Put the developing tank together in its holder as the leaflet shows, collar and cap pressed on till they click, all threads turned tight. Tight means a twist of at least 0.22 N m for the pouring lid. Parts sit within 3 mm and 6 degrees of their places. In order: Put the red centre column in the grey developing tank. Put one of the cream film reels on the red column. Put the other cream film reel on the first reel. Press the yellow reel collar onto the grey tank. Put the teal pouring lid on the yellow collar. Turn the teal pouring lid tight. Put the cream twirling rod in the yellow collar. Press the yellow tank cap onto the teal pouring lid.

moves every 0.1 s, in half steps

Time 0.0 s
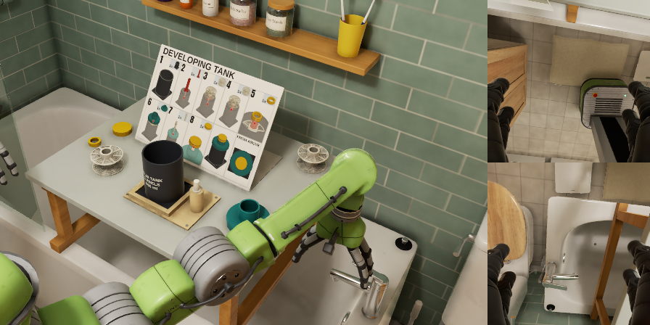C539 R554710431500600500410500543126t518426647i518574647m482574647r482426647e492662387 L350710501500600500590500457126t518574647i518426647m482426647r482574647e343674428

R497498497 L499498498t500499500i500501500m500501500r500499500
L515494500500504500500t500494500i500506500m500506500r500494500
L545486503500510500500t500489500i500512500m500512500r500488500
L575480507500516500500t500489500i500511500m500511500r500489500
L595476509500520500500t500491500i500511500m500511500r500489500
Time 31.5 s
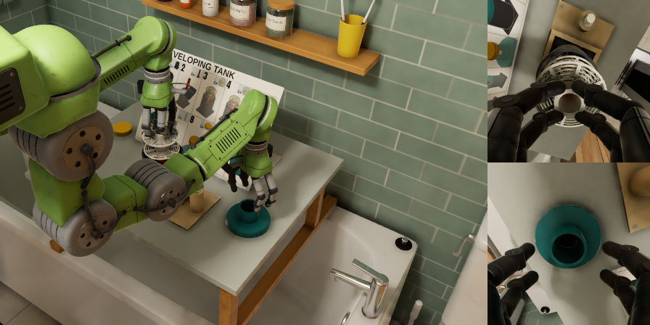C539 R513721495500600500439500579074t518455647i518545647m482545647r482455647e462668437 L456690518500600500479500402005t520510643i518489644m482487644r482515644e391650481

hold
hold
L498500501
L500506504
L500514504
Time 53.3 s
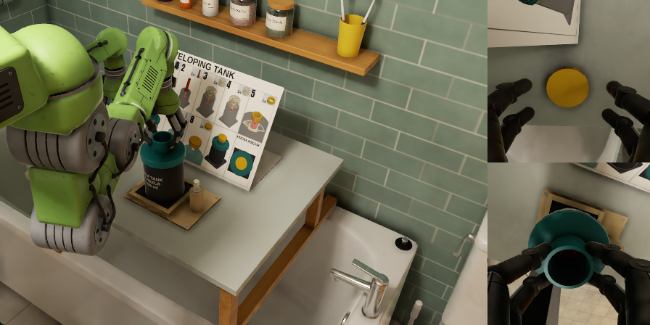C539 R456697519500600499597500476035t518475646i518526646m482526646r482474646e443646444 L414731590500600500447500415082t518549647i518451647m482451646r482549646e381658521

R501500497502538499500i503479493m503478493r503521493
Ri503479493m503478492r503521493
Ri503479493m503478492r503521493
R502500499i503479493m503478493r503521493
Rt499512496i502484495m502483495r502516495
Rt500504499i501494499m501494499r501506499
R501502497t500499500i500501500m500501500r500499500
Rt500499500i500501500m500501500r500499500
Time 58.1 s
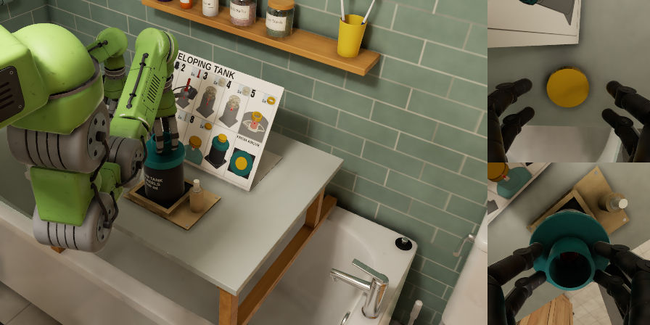C539 R456698519500600500535500406054t519465646i518535646m482536646r482465646e443659446 L414731590500600500447500415082t518549647i518451647m482451646r482549646e381659521

hold
hold
hold
R500498496
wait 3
Rt500505500i500495500m500495500r500505500
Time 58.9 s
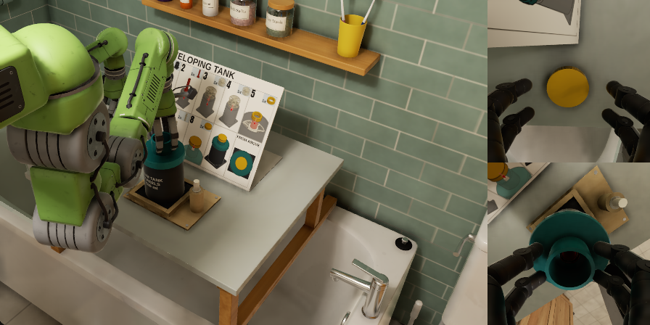C539 R456698519500600500535500406053t519465646i518535646m482535646r482465646e443658446 L414731590500600500447500415082t518549647i518451647m482451646r482549646e381659521

Rt500510500i500490500m500489500r500510500
Rt500508498i500489498m500488498r500511498
Rt500501500i500499500m500499500r500501500
Rt500501500i500498500m500496499r500503500
Rt500514496i500480494m500478494r500521494
Rt500527490i500463484m500462484r500538484
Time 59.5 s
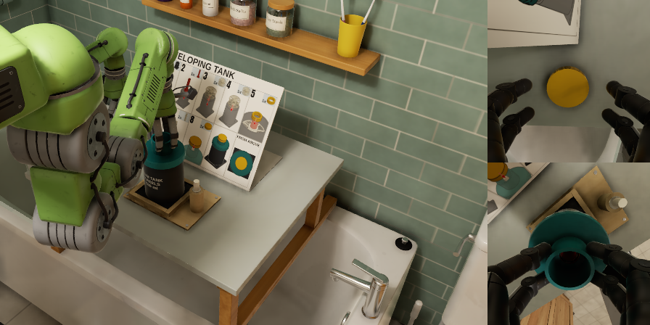C539 R456698519500600500535500406034t519475646i518526646m482528646r482473646e443658446 L414731590500600500447500415082t518549647i518451647m482451646r482549646e381659521

Rt500527488i500460480m500458480r500541480
Rt500520493i500469488m500467487r500532487
Rt499516494i500474490m500472490r500527490
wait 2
R499498498500516500500t499509497i500484495m500482495r500517495
R499500498500540500500t499508498i500485496m500483496r500516496
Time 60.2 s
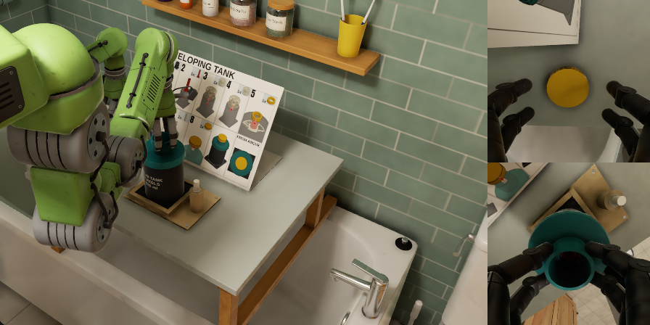C539 R456698519500600499527500404033t519476645i518525646m482528646r482474646e443658446 L414731590500600500447500415082t518549647i518451647m482451646r482549646e381659521

R499502498500570500500m500484496r500515496
R501504497502594499500t500510497i500482495m500480494r500518494
R501506497502610499500t500512497i500480494m500478493r500520494
R499504498500614500500t500513496i500478493m500476492r500522493
R500504500500616500500i500479493m500477493
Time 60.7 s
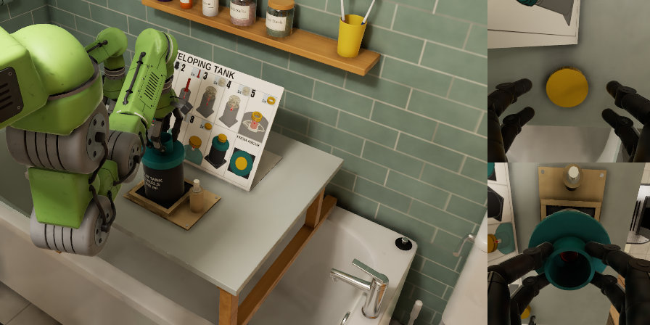C539 R456698518500600500443500418033t519477646i518525646m482528646r482474646e443654445 L414731590500600500447500415082t518549647i518451647m482451646r482549646e381659521

R500504500500616500500t499511496i500481493m500479493r500520493
R500504500500616500500i500482494m500480494r500519494
R497504499500616500500t499510497m500481494r500518494
R497504499500616500500t500511497m500479494r500519494
R499504498500614500500t500512496i500480494m500478493r500521493
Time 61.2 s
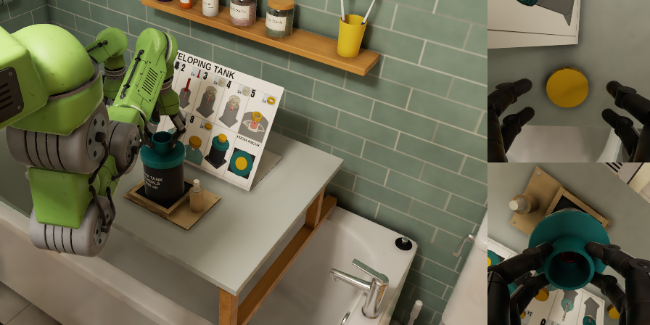C539 R456698519500600500400500496033t519476646i518525645m482527646r482474646e443647444 L414731590500600500447500415082t518549647i518451647m482451646r482549646e381659521

R500502500500614500500t499513496r500522493
R500502500500616500500
R500504500500616500500
R501504497502616499500
R501504497502616499500
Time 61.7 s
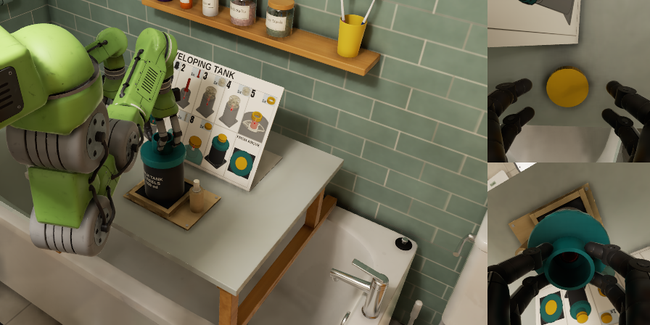C539 R456698519500600500454500589033t519476646i518525646m482527646r482474646e443646443 L413731590500600500447500415082t518549647i518451647m482451646r482549646e381659521

R501502497500616500500
R502502499500614500500
R503502498500614500500
R502504496502602499500t500512496r500521493
R502504496502576499500 L501498497
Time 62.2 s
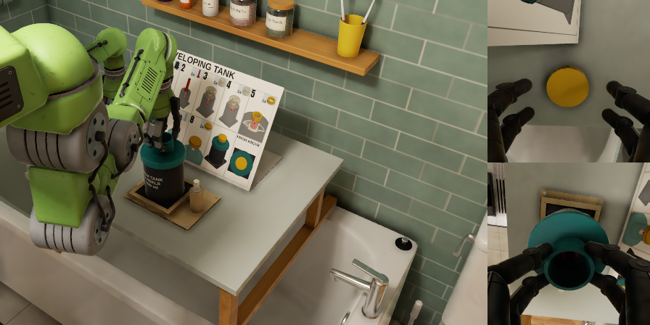C539 R456698519500600500539500592033t519476646i518525646m482527646r482474646e443646444 L413731590500600500447500415082t518549647i518451647m482451646r482549646e381659521

R502502496502554499500
R503502498500546500500
R503504498500544500500
R502504496500544500500
R502506496500544500500i501482494m501480493
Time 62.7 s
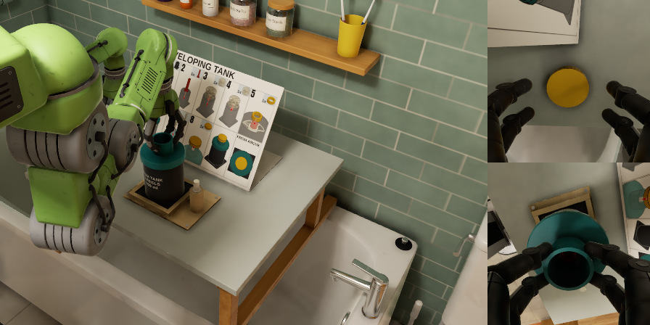C539 R456698519500600500575500567033t519476646i518524646m482527646r482473646e443646443 L414731590500600500447500415082t518549647i518451647m482451646r482549646e381659521

R502504496500544500500
R502502496499544498500
R503502498499544498500t499514495i501481493m501479493r501523492
R503502498502546499500
R502504496502546499500i501480494m501478493r501524492
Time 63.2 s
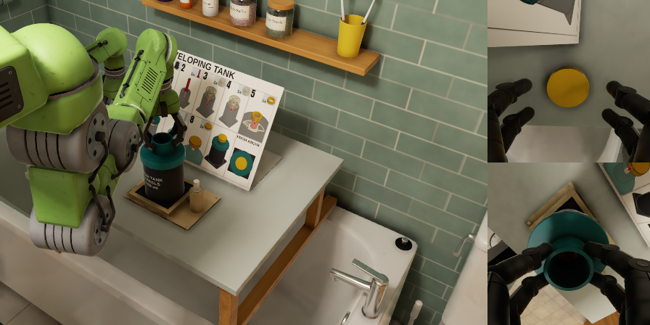C539 R456699519500600500594500533033t519475646i518524645m482527646r482473646e443646443 L414731590500600500447500415082t518549647i518451647m482451646r482549646e381659521

R502504496500546500500t499515495i501479493m501477492r501525491
R502502496499546498500t500516495i501479493m501476492r501525491
R502502496499540498500i501479493m501476492r501525491
R502504496500530500500r501525491
R501498497500494500500
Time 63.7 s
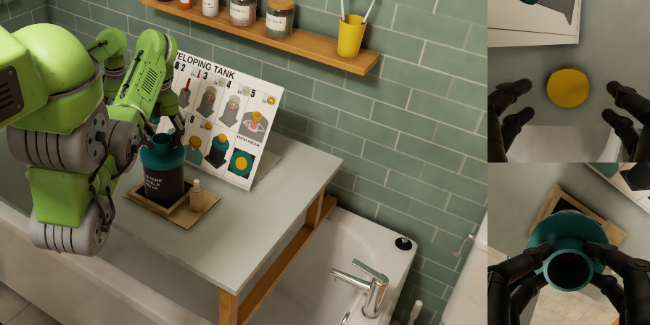C539 R456699519500600500600500502030t519477646i518523645m482527646r482472646e443647443 L414731590500600500447500415082t518549647i518451647m482451646r482549646e381659521

R501498497i501481493m501475491r501526491
hold
hold
hold
Rt499509497i501487496m501483495r501518495
R500498496500502500500t500502499i500497499m500496499r500504499
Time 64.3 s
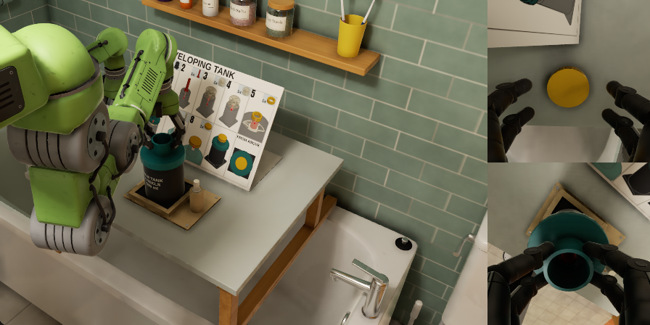C539 R456699519500600500600500508029t520477646i518523646m482527646r482472646e443647443 L414731590500600500447500415082t518549647i518451647m482451646r482549646e381659521

R500498496500504500500t500499500i500501500m500501500r500499500e502506503
Rt500499500i500501500m500501500r500499500e502512503 Le502500503
R501500497500504500500t500498500i500501500m500501500r500499500
Rt500498500i500502500m500502500r500498500
R499500498500504500500t499491500i500509500m500507500r500493500e502510503 Le502494503
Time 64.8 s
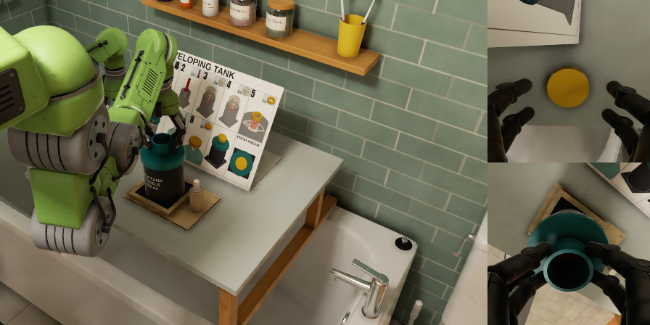C539 R456699519500600499600500505036t520474646i518526646m482531646r482468646e443648444 L414731590500600500447500415082t518549647i518451647m482451646r482549646e381659521

R498494497t499489500i500513500m500509500r500490500
R500472496500496500500i500509500m500506500r500494500
R502450496503490501500m500501500r500499500
R513448490504486500500t500499501i500501501r500502500
R527458480507478500500i500500501
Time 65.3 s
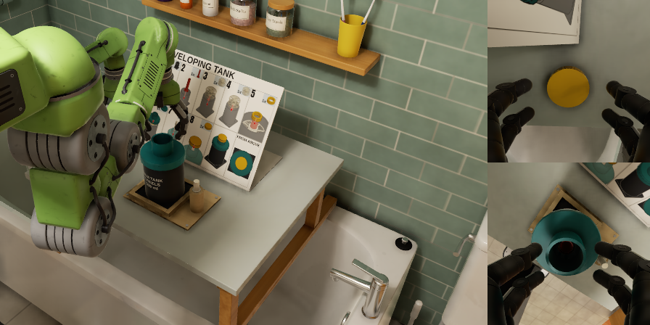C539 R457690518500600502599499512057t519463646i518537646m482537646r482462646e443647443 L414731591500600500447500415082t518549647i518451647m482451646r482549646e381659521

R553472460512460505500
R576488440518442508500r500501500
R582518430522434510500
R573548430523434512500
R549570453521436513500
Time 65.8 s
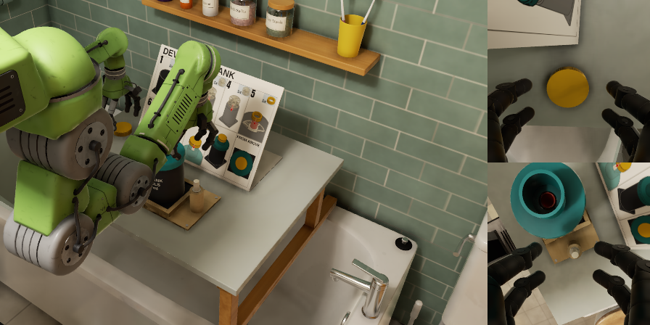C539 R474692505489598516583500556056t519464647i518536647m482536646r482463646e448659431 L414731590500600500447500415082t518549647i518451647m482451646r482549646e381659521

R525578479517440513500
R506574506512448514500
R495558519509460511500
R492532514506478506500
R495510503
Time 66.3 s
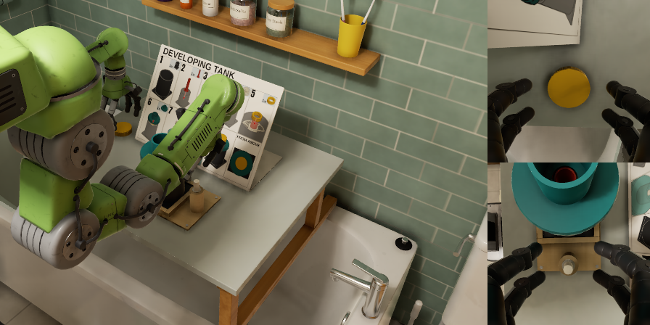C539 R476708506471594518554500584056t519464647i518536647m482536646r482463646e452668431 L414731591500600500447500415082t518549647i518451647m482451646r482549646e381659521

hold
hold
hold
R499500498
R499510498t500506500i500494500m500495500r500505500
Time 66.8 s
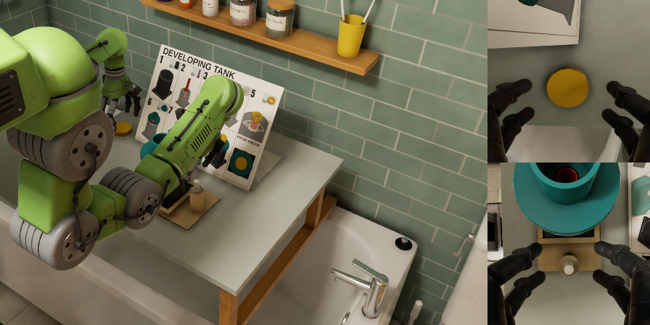C539 R475708506471594519554500584056t519464647i518536647m482536646r482464646e452668431 L414731590500600500447500415082t518549647i518451647m482451646r482549646e381659521

R498528497t500511500i500489500m500489500r500511500
R500542496500498500500t500511500i500489500m500488500r500512500
R500544496t500508498i500488497m500488498r500512498
R500532496t500502500i500498500m500499500r500501500
R498514497t500503499i500496499m500496499r500504499
